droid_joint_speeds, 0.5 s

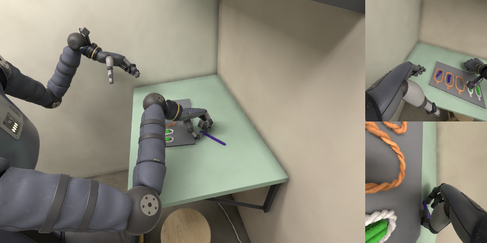R joints 46 17 -60 94 -6 -93 23, 608 -130 1, 21 -62 -76, 96 28 4, 6, tips 17 32 106, 18 61 108, 6 43 74, -10 40 66, -21 39 60. L joints 10 39 12 130 66 -86 53, 456 231 143, 3 -69 -72, -99 -14 9, 96, tips 15 12 123, 21 -106 124, 4 -106 125, -13 -107 122, -28 -104 102. Torso joints 476. Base. Camera 324 -533 491, 34 69 -65, 86 -51 -10

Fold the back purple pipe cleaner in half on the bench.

[0.00, 0.00, 0.00, 0.00, -0.01, 0.01, 0.01, 1.00, 0.000, 0.009, -0.001, 0.003, -0.015, -0.002, 0.000, 0.000, 0.000, 0.000, 0.000, 0.000, 0.000, 0.000, 0.000, 0.00, 0.00, 0.00, 0.00, 0.00, 0.00, 0.00, 0.00, 0.000, 0.000, 0.000, 0.000, 0.000, 0.000, 0.000, 0.000, 0.000, 0.000, 0.000, 0.000, 0.000, 0.000, 0.000, 0.000, 0.000, 0.000, 0.000]
